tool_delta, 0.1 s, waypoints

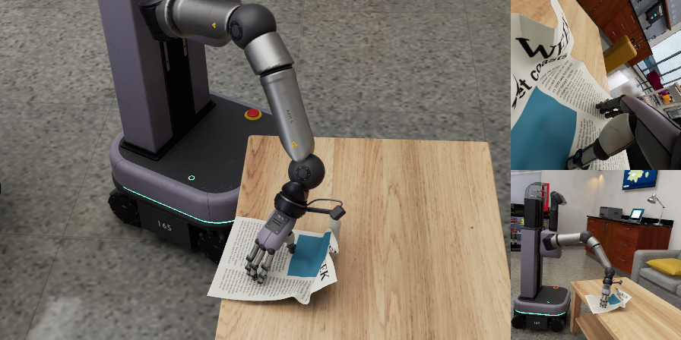R -19 1259 1123, -5 100 3, -67 -1 -74, 81, tips 13 -10 103, 18 89 104, 3 89 105, -11 90 102. Camera 1699, -3 67 74, 100 5 0

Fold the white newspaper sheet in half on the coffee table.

R500500502500500500500t500500500i500499500m500500500r500500500
